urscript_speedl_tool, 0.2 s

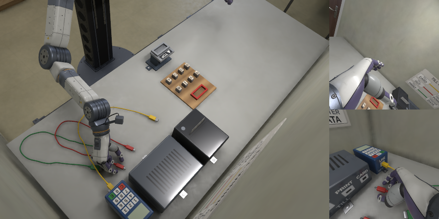R -49 964 306, 56 80 -23, -38 0 -93, 18, tips 15 24 124, 15 70 125, 6 44 74, -10 40 66, -21 39 59. L 267 601 835, 1 30 -95, -100 -5 -2, 96, tips 15 12 123, 21 -106 124, 4 -106 125, -13 -107 122, -28 -104 102. Camera 978, 11 86 50, 99 -13 0

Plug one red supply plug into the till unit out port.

speedl(in_tool([-0.003, 0.000, 0.004, 0.00, 0.00, 0.00]), a=5) # right
rq_move(221) # right
set_thumb([0.001, 0.012, 0.000]) # right
set_index([0.001, -0.012, 0.000]) # right
set_middle([0.000, 0.000, 0.000]) # right
set_ring([0.000, 0.000, 0.000]) # right
set_little([0.000, 0.000, 0.000]) # right
speedl(in_tool([0.000, 0.000, 0.000, 0.00, 0.00, 0.00]), a=5) # left
rq_move(0) # left
set_thumb([0.000, 0.000, 0.000]) # left
set_index([0.000, 0.000, 0.000]) # left
set_middle([0.000, 0.000, 0.000]) # left
set_ring([0.000, 0.000, 0.000]) # left
set_little([0.000, 0.000, 0.000]) # left
